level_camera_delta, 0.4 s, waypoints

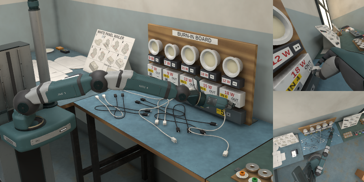R 384 690 1480, 69 47 55, 64 -4 -77, 4, tips 16 33 124, 16 60 125, 7 46 62. Base. Camera 802, -2 38 93, 100 5 0

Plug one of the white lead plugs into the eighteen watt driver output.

R504500503500500500496t500508498i501492498m500500501 B500500500
